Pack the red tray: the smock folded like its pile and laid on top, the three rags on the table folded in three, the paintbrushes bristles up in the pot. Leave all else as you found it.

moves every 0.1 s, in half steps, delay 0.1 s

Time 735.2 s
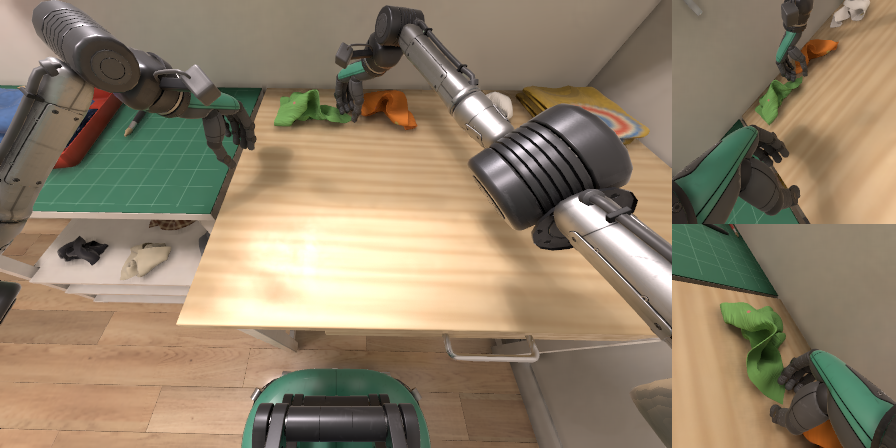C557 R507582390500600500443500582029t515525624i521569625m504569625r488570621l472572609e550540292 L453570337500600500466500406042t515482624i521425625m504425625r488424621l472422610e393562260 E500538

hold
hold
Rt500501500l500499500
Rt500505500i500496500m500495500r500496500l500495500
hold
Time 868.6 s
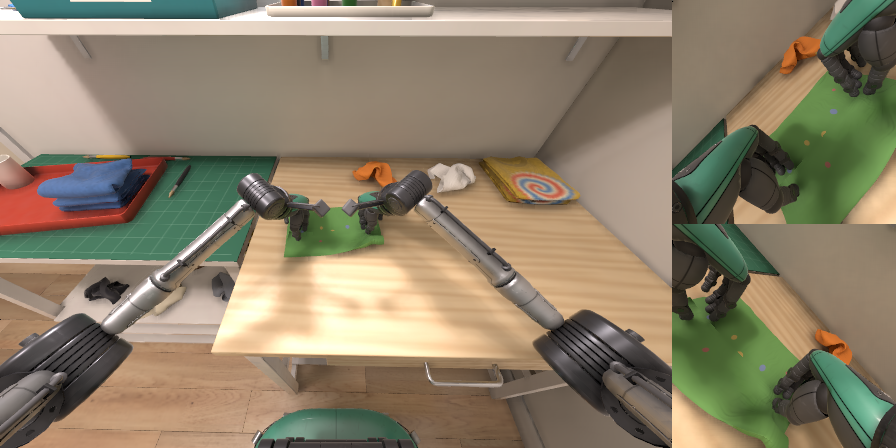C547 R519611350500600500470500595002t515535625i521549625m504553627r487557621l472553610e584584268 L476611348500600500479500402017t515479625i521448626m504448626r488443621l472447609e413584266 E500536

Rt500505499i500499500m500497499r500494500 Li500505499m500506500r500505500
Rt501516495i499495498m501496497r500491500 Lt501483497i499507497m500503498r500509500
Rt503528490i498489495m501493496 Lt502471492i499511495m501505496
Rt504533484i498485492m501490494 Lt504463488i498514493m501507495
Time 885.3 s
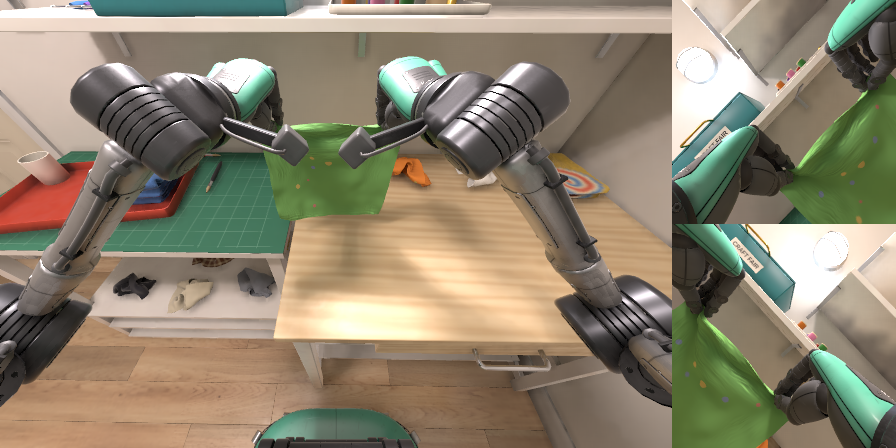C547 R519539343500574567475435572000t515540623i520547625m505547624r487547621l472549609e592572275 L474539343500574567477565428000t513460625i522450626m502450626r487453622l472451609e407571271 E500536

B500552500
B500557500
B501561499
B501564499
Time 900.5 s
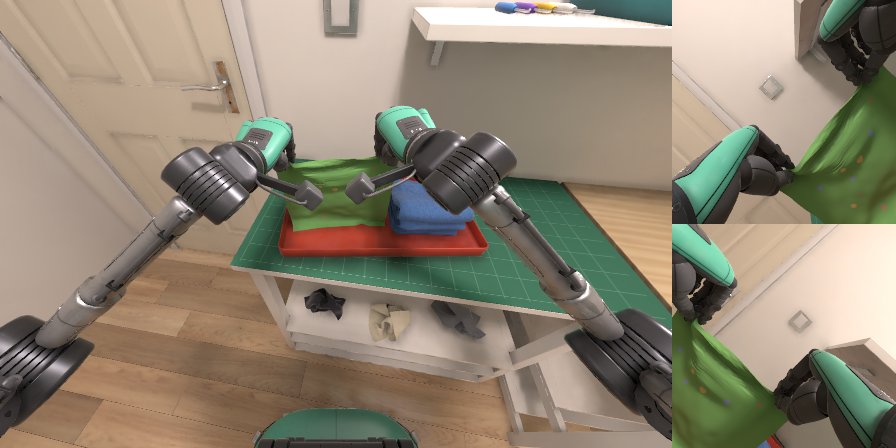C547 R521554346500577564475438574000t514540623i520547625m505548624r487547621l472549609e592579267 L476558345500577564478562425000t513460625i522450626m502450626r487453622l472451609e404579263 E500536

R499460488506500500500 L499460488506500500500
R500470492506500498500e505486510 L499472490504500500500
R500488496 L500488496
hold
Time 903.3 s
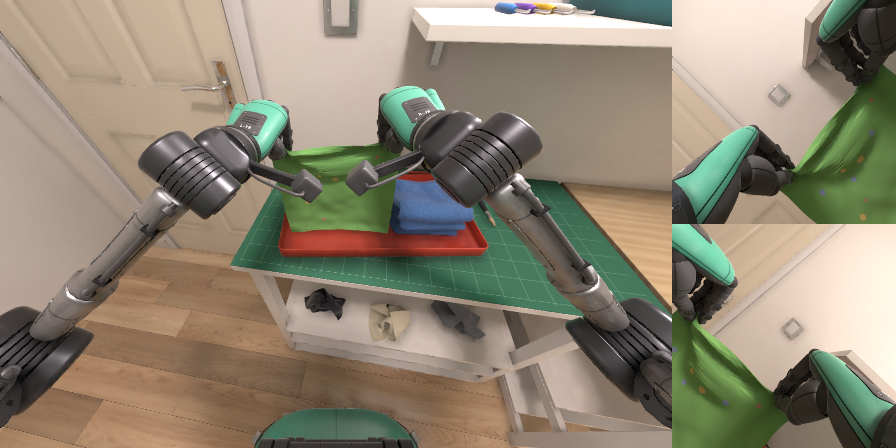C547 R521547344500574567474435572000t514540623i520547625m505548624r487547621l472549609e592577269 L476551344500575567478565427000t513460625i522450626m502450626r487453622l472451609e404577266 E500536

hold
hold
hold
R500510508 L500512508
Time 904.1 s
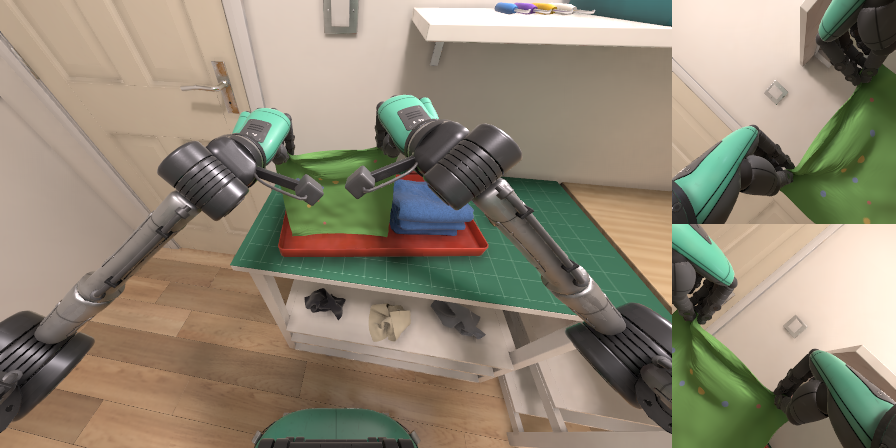C547 R521552348501574567474436572000t514540623i520547625m505548624r487547621l472549609e592578268 L476556348500575567478565427000t513460625i522450626m502450626r487453622l472451609e404578264 E500536

R502516530 L502518530498500500500
R502514532496500500500 L502514532496500500500
R502514534 L502514532496500500500
R504514534496500500500 L502516532496500500500
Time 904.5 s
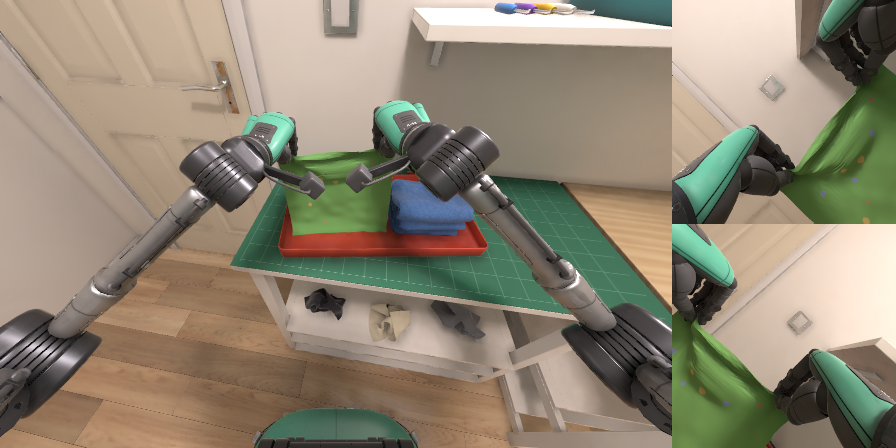C547 R521556355500576565474437573000t514540623i520547625m505548624r487547621l472549609e591578269 L476560355500576565478563426000t513460625i522450626m502450626r487453622l472451609e406579266 E500536

R504516532494500500500 L502516532494500500500
R504516532492500500500 L502514532492500500500
R502516532492500500500 L502516532492500500500
R504516532492500500500 L502518532492500500500
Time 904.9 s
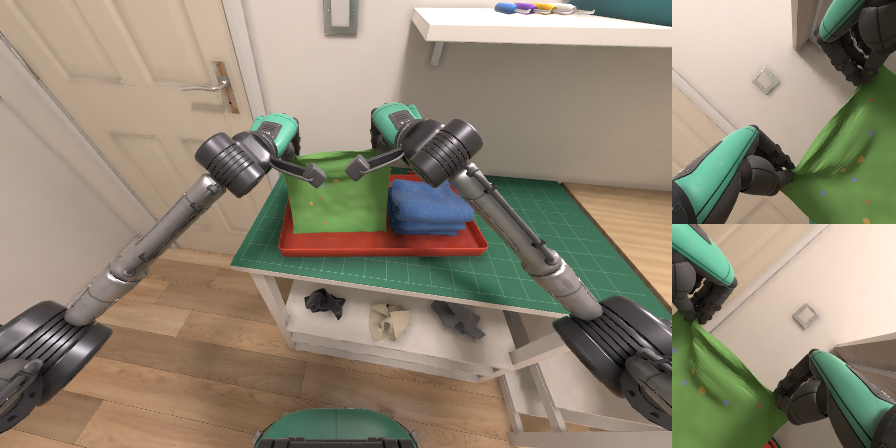C547 R521560362500579561474441577000t514540623i520547625m505548624r487547621l472549609e589577271 L476564362500580561478559422000t513460625i522450626m502450626r487453622l472451609e409578269 E500536

R504518530490500501500 L502518532490500501500
R504518530490500501500 L502518532490500501500e509488518
R502518532490500501500 L502518530490500501500
R502520530488500501500 L502520530488500501500
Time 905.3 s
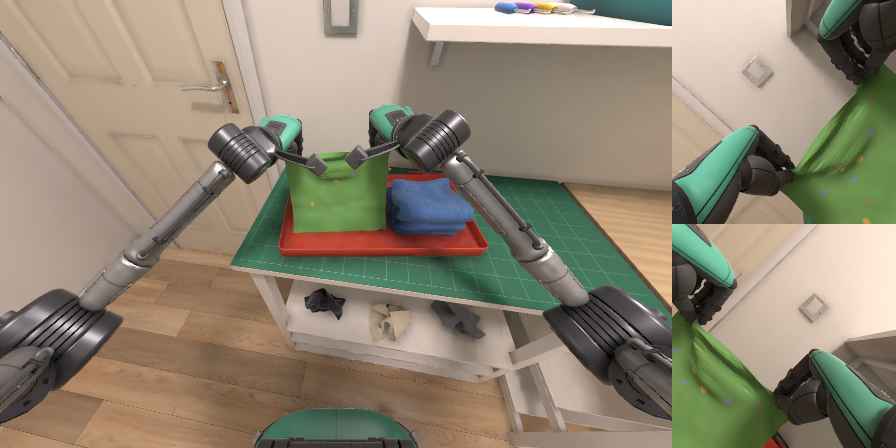C547 R521563367500583555474446580000t514540623i520547625m505548624r487547621l472549609e587576273 L476567367500583555478554419000t513460625i522450626m502450626r487453622l472451609e411576271 E500536

R501520528488500501500 L501522528488500501500
R503524528488500501500 L501522528488500501500
R503522528486500501500 L501522528486500501500
R503522528486500501500 L503522528486500501500
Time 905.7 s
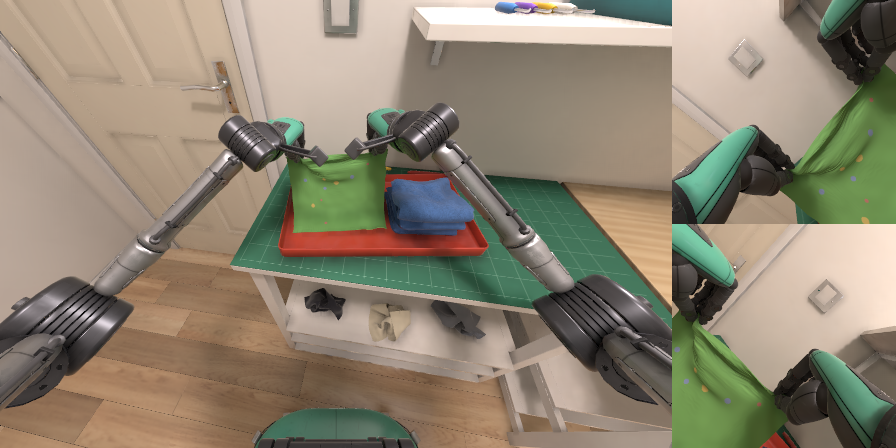C547 R521568373500588547474454585000t514540623i520547625m505548624r487547621l472549609e584575277 L476572373500588547478546414000t513460625i522450626m502450626r487453622l472451609e414575275 E500536

R503520526488500501500 L501524524488502501500
R501514516492500500500 L501514514492502500500
hold
L500498500
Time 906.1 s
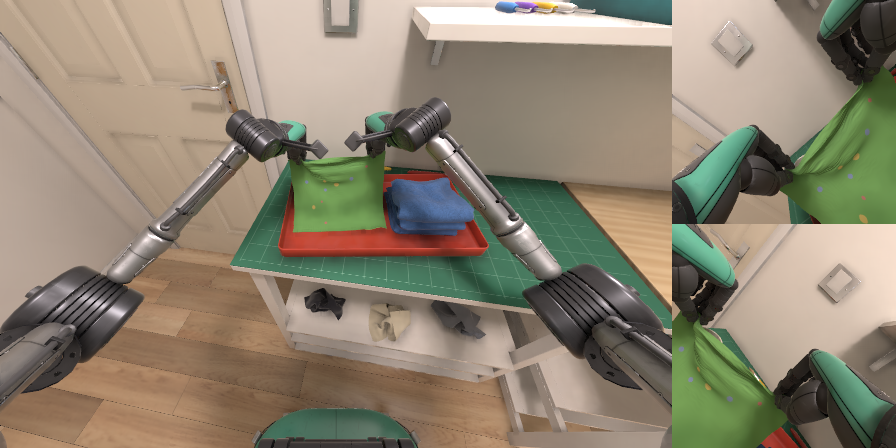C547 R521572377500592540474461588000t514540623i520547625m505548625r487547621l472549609e580573279 L476576377500592540477539411000t513460625i522450626m501450626r487453622l472451609e417573278 E500536

hold
hold
hold
R502498506498500500500 L500498508
R503498510496500500500 L501498518496500500500
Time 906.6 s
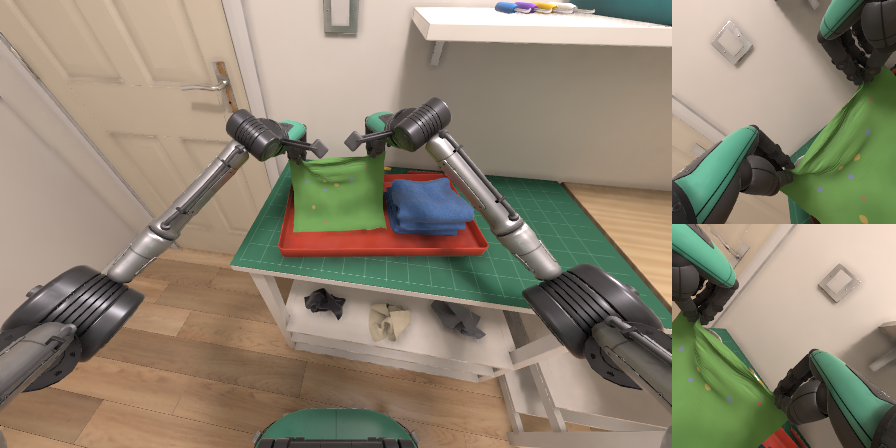C547 R521572377500591540474461588000t514540623i520547625m505548625r487547621l472549609e580573280 L476576378500591540477539411000t513460625i522450626m501450626r487453622l472451609e417573278 E500536

R501498512496500500500 L501498522
R501500512496500500500 L501500522496500500500
hold
L500498504
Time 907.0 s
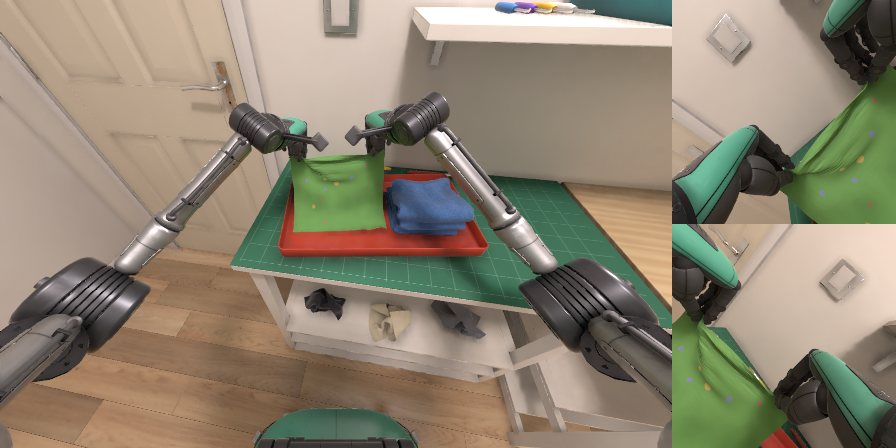C547 R522572380500593538474464589000t514540623i520548625m505548625r487547621l472549609e579571281 L476576382500593538477537410000t513460625i522450626m501450626r487453622l472451609e420571281 E500536

hold
hold
hold
hold
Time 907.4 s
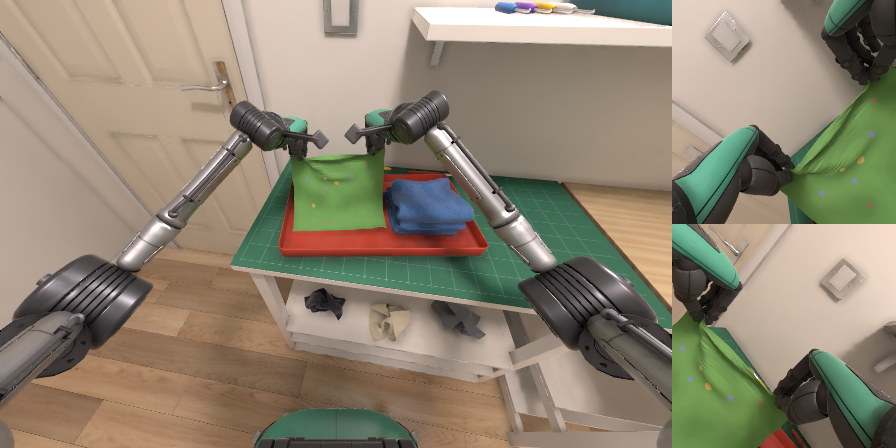C547 R522572380500593538474464589000t514540623i520548625m505548625r487547621l472549609e579571281 L476576382500593538477537410000t513460625i522450626m501450626r487453622l472451609e420571281 E500536

hold
L498500500
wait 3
R499500488502500500500e512500493 L497498484502500500500
R499500476506500500500 L496498470506500500500
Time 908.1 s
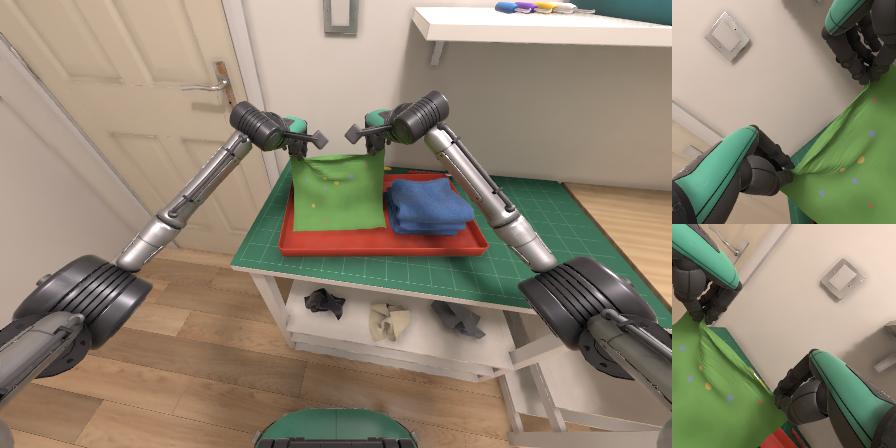C547 R522572379500592538474463589000t514540623i520548625m505548625r487547621l472549609e580571281 L476576381500592538477537410000t513460625i522450626m501450626r487453622l472451609e419571280 E500536

R498500468508500500500 L496500462508500500500
R498500468508500500500 L496500462508498502500
R498500468508500500500 L498500464508500500500
R498502468506500500500 L498502466506500500500
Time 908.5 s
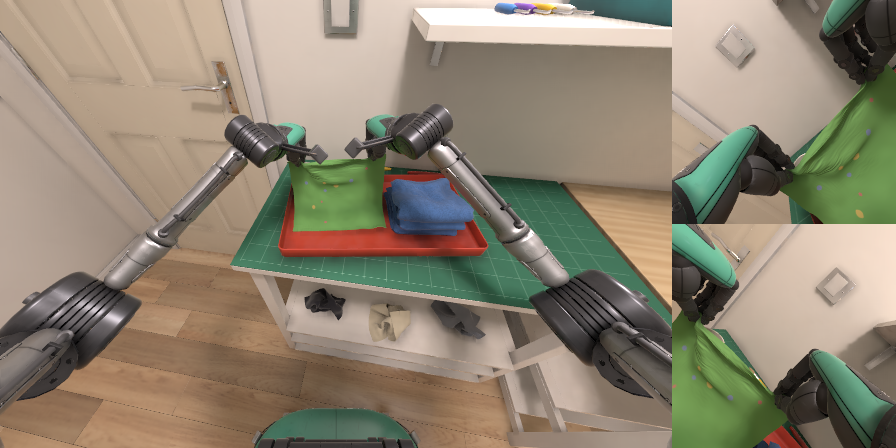C547 R521572374500590543474458587000t514540623i520547625m505548625r487547621l472549609e583574278 L476576375500590543478542412000t513460625i522450626m501450626r487453622l472451609e416574277 E500536

R498502468506500500500 L496504466506500500500
R496502468506500500500 L496504464508500500500
R498506468506500500500 L496504464508500500500e477510477
R498506468506500498500 L496506466506500502500
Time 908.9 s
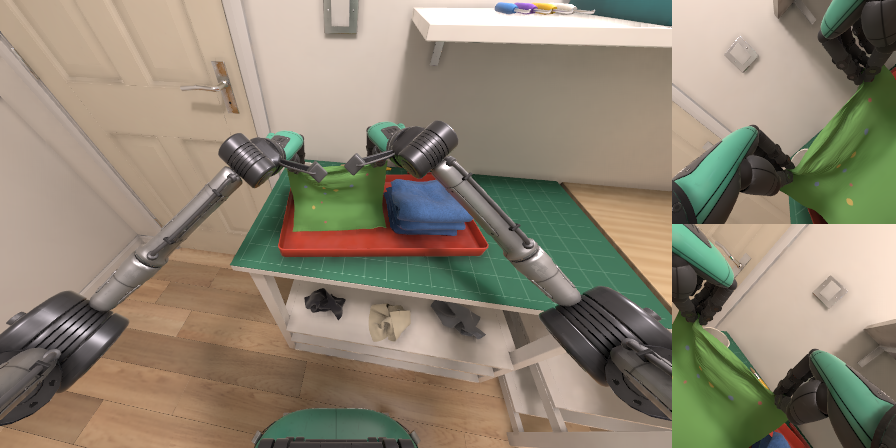C547 R521573366500588548474453585000t514540623i520547625m505548624r487547621l472549609e587578272 L476577367500587549478548415000t513460625i522450626m501450626r487453622l472451609e411578270 E500536

R498510468506500498500 L498510468504500500500
R498514468504500500500 L496514470504500500500
R498516468504500500500 L496516470504500500500
R498516470 L498516470
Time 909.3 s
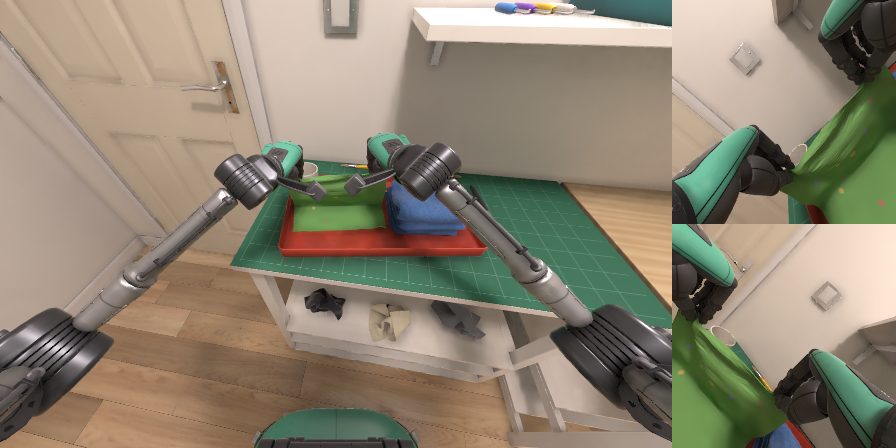C547 R521576360500586551474450583000t514540623i520547625m505548624r487547621l472549609e589581267 L476580360500586552478550417000t513460625i522450626m502450626r487453622l472451609e408581265 E500536

R498518470502500500500 L499518472502500500500
R499518472 L497520474
R499520474 L497522474
R499522476498500498500 L497522476498500500500
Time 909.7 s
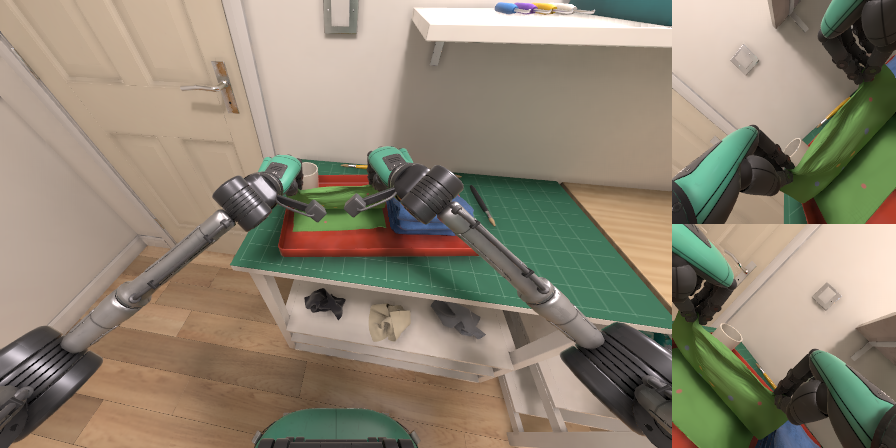C547 R521579354500585552475449582000t514540623i520547625m505548624r487547621l472549609e592583262 L476584354500585552478551417000t513460625i522450626m502450626r487453622l472451609e406583260 E500536

R497524476496500500500 L499524478496500502500
R499526478496500500500 L499526478494500502500
R499528482492500500500e509500490 L499526482492500500500
R499528486488500501500 L497528484490500501500
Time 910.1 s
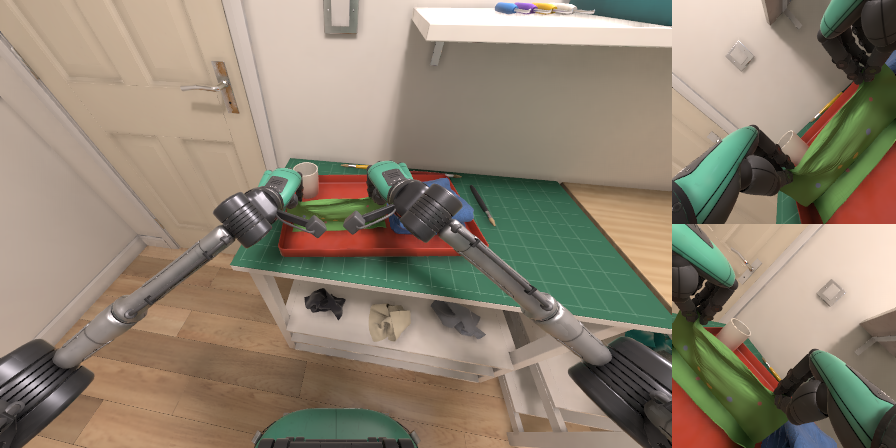C547 R521585349500587549474452584000t514540623i520547625m505548624r487547621l472549609e593585259 L476589350500587549478548415000t513460625i522450626m502450626r487453622l472451609e404584257 E500536

R499528490486500501500 L497528488486500501500
R500528492484498501500 L497528490484500501500
R500518496 L500518496490500501500
R502506500496500500500 L500506498
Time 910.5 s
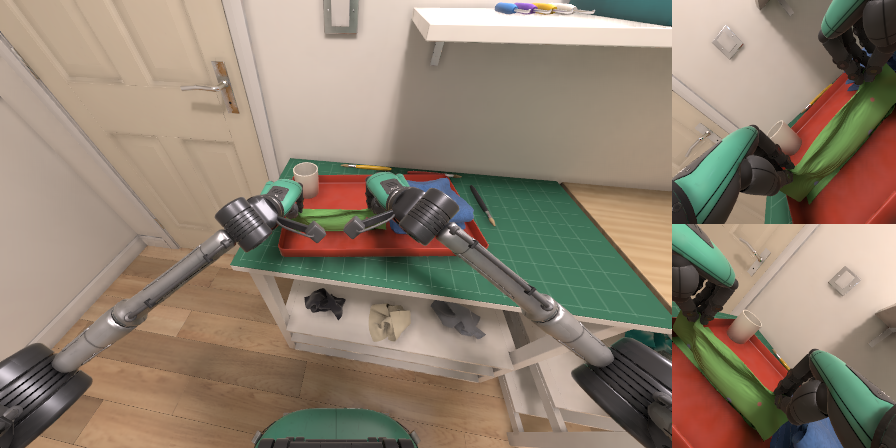C547 R521591347499591541474460588000t514540623i520548625m505548625r487547621l472549609e593585259 L476595347500591541478540411000t513460625i522450626m501450626r487453622l472451609e405585256 E500536

hold
hold
hold
R500498500
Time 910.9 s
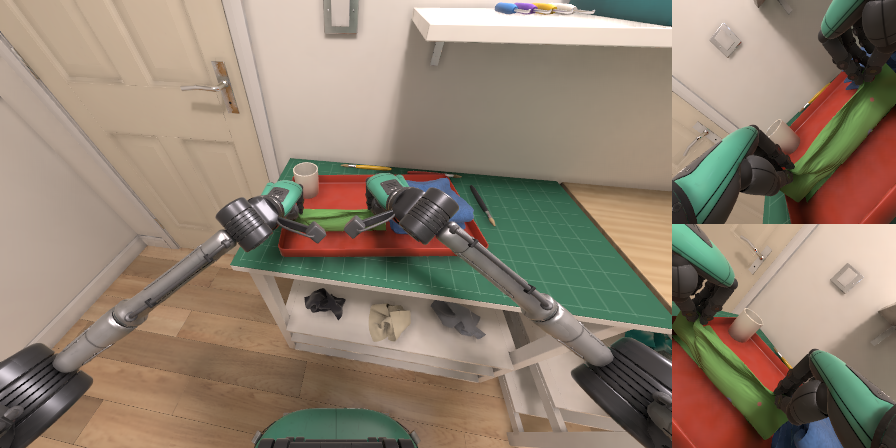C547 R521591347500591541474461588000t514540623i520548625m505548625r487547621l472549609e593585259 L476595347500591541478540411000t513460625i522450626m501450626r487453622l472451609e405585256 E500536

R500500502498500500500 L500500502496500500500
R501502512484500501500 L501502510484500501500e507488524
R503506524472500499500 L501504516472500501500e516482539
R504508530468500502500 L501506520468500502500
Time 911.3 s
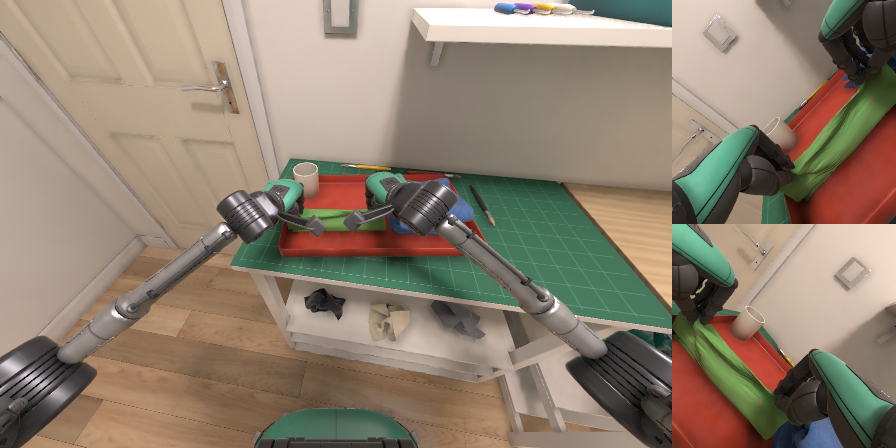C547 R521591349500594534474467591000t514540623i520548625m505548625r487547621l472549609e592584261 L475595349500594534478533408000t513460625i522450626m501450626r487453622l472451609e405584259 E500536

R503510528470500502500 L501506520470500502500
R501510524474500501500 L501506518474500501500
R501512522478500501500 L501506516478500501500
R501516522478500501500 L501508516478500501500
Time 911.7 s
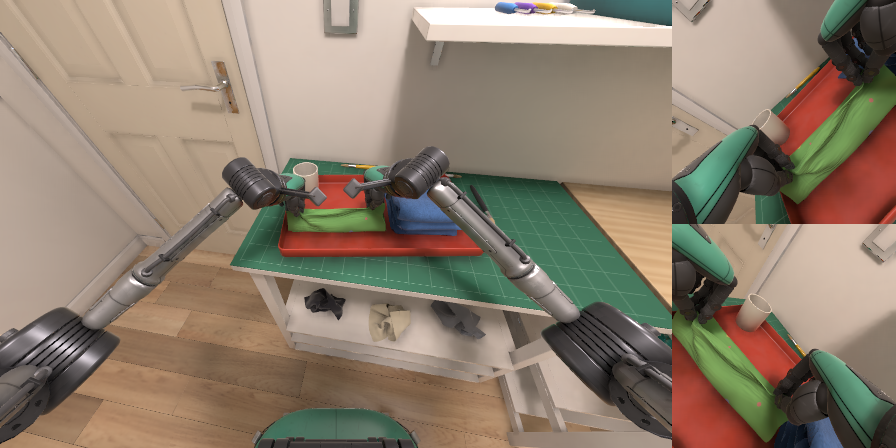C547 R521594354500599513474487596000t514540623i520548625m505548625r487547621l472549609e587581269 L476597352500599514478513403000t513460625i522450626m501450627r487453622l472451609e410581267 E500536

R503518524480500501500 L501510518478500501500m504512494
R503520522480500501500 L501512518480502501500
R503522520482500501500 L501512516482500501500
R501522516482500501500 L501512512482500501500
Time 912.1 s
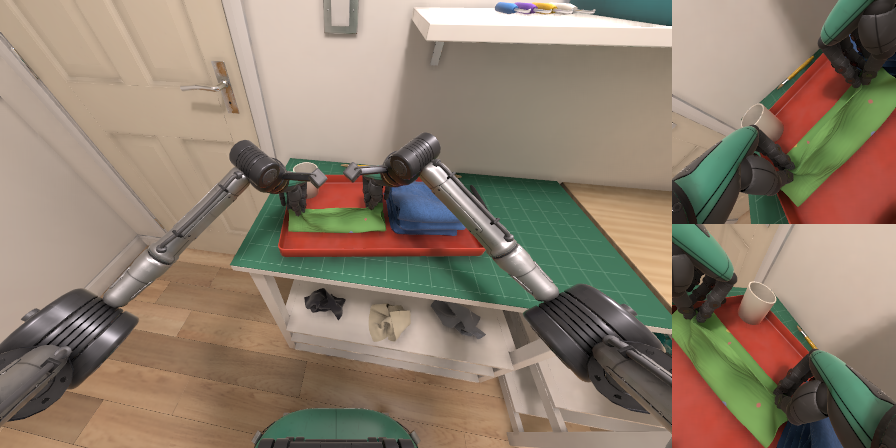C547 R521598358500600498474502597000t514540623i520548625m505548625r487547621l472549609e582578275 L476600355500600498477498403000t514460625i522450626m509449627r487453622l472451609e415578272 E500536

R503524516482500501500 L501512510482500501500
R501526514482500501500 L499512512484500501500
R501522512486500501500 L501512510486500501500
R500512508492500500500 L500506506492500500500
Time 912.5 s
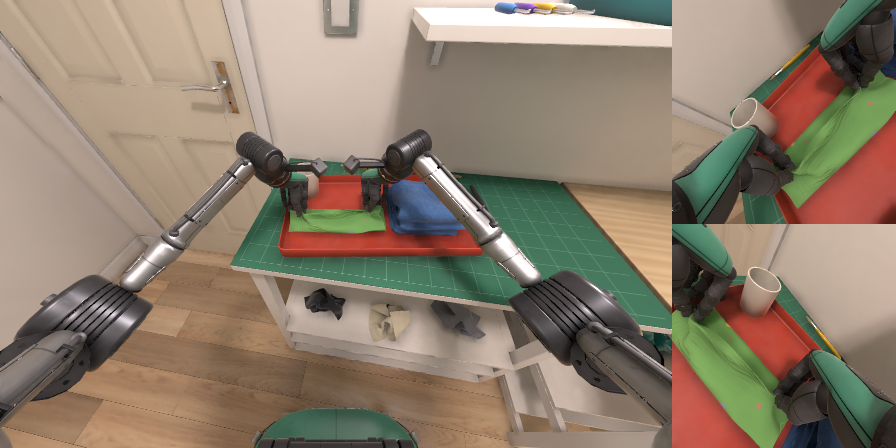C547 R521604361500599484474516595000t514541623i521548625m505548625r487547621l472549609e576576279 L476603357500599484478485404000t514460625i522450626m509449628r487453622l472451609e420576277 E500536

L500502500496500500500
hold
hold
hold
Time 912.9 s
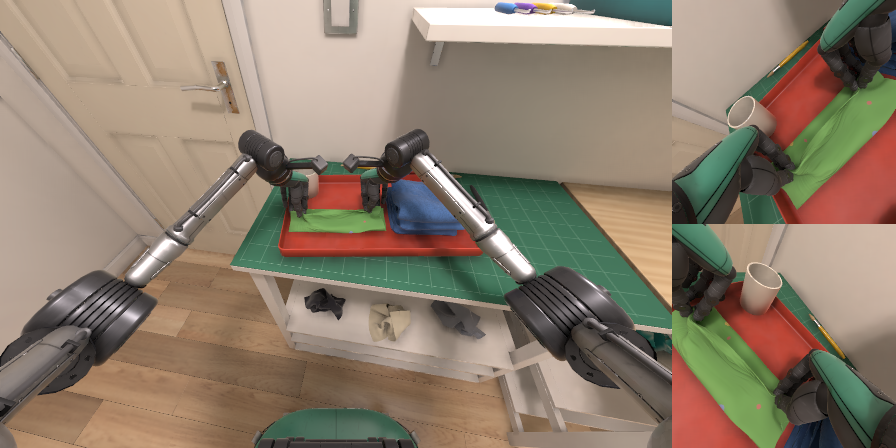C547 R521605361500598483474517595000t514541623i521548625m505548625r487547621l472549609e575575280 L476603357500598482478483404000t514460625i522450626m509449628r487453622l472451609e420575278 E500536

Rt504525489i499485493m500494497l500501500 Lt505469485i497518492r500499500l500499501
Rt502512495i500498499m499502499r500507501l499506501 Lt503483492i498506497m496504496r499492501l499493501
Rt501494500i501510501m499510500r500513501l499515501 Lt502504498i499491499m495490497r500487501l499486501
Rt501485501i501517501m500514500r500515500l500516500 Lt502514500i499484501m498487499r500485500l500480500
Rt501483502i500518500m500513500r501510499l501514500 Lt502517501i500484500m499489498r501485500l501486500
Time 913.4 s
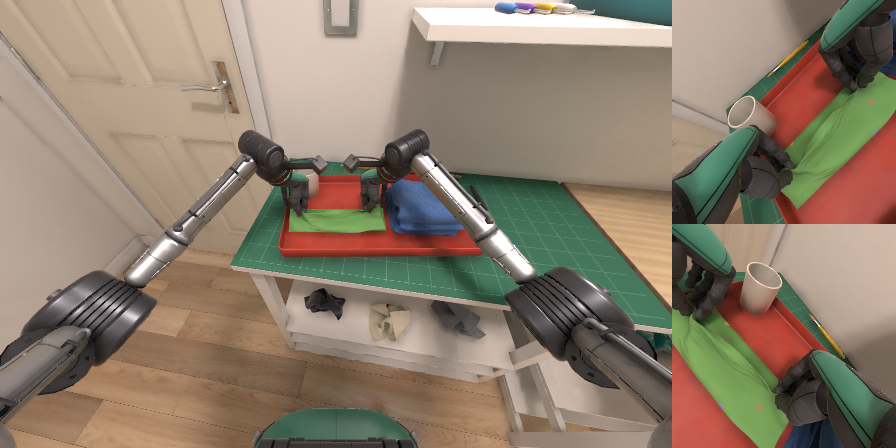C547 R521605361500599483474517595000t515539623i521554626m504554624r487557622l471559610e575575280 L476603357500598483478483404001t514460623i521445625m504443625r487443622l471441610e420575278 E500536

Rm500512501r501508499l501508499 Li500489500m499491500r500492499
Rt500496501i500505500m500507501r500506500l501505500 Lt500504500i500496499r500495500l501498499
hold
Rt500501500i500499500l500501500 Li500501500r500499500
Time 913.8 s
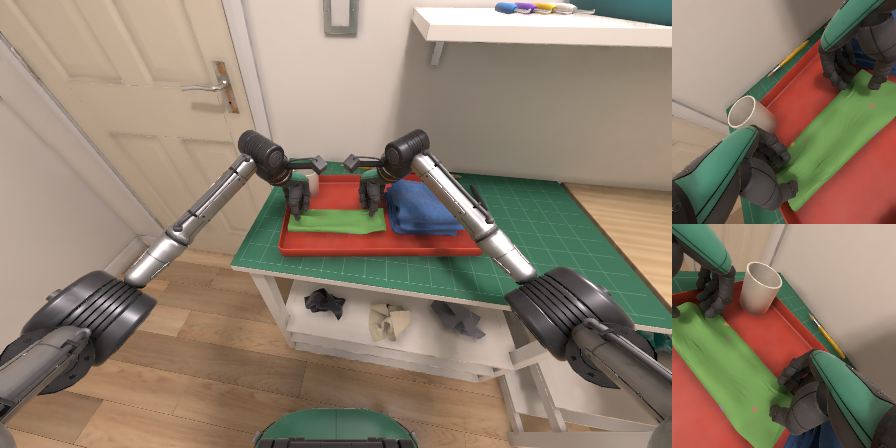C547 R521605361500599483474517595029t515524625i521569626m504568625r488567621l473570609e575575280 L476603357500598483478483404028t515475624i521432625m504432625r487432622l473430609e420575278 E500536

Lm501500500
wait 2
R500482498 L500480500
R500462496r500501500 L500462498i500499500l500499500
R500452492504500500500 L500452494504500500500
